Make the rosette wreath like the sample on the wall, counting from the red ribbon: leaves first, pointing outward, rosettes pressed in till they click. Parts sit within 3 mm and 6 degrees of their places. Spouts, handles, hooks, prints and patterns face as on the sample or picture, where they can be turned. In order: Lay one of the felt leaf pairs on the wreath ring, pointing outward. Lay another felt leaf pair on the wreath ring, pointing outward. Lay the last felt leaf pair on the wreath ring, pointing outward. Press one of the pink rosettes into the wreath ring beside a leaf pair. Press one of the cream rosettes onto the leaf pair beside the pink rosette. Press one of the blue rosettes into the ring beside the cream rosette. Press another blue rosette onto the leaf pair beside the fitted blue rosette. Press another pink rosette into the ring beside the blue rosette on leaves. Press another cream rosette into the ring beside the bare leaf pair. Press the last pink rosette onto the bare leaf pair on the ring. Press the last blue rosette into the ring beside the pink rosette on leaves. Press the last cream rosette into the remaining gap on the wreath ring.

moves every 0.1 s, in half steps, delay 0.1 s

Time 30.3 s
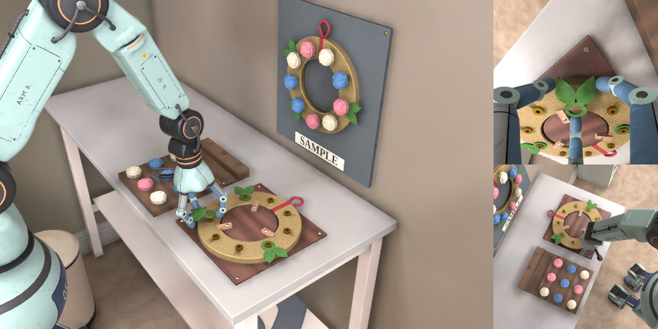C533 R468691488510599500556494583064t500462646i533519647m462522647e425554463

R500512500
R500508500
R500504500
hold
hold
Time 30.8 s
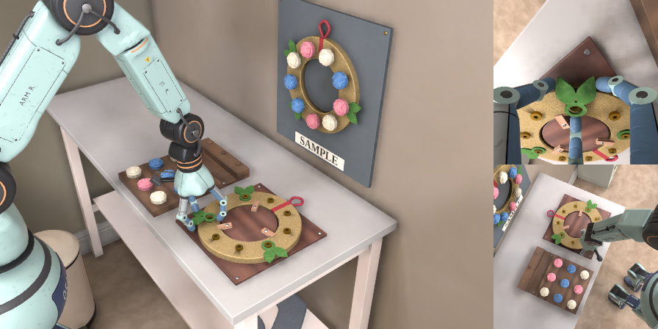C533 R468693488510599500556495583064t500462646i533519647m462522647e427555464

Rt500493500i506504500m490506500
hold
Ri505503500
Rm496502500
hold
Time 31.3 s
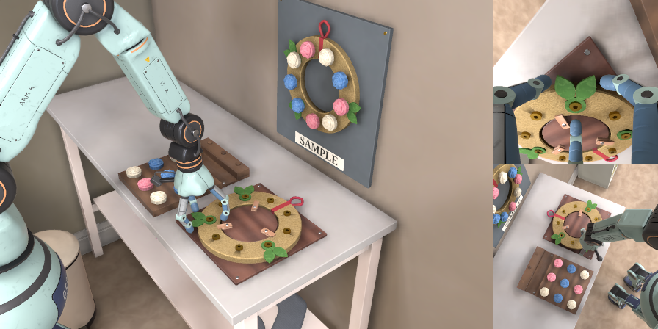C533 R468693488510599500556495583080t500455646i538522647m452528647e427555464

hold
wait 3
R500490500t500505500i496497500m510494500
R500478500
R498464501500498500500t500505500i496497500m510494500
R499454505498496501500t500501500i499499500m502499500
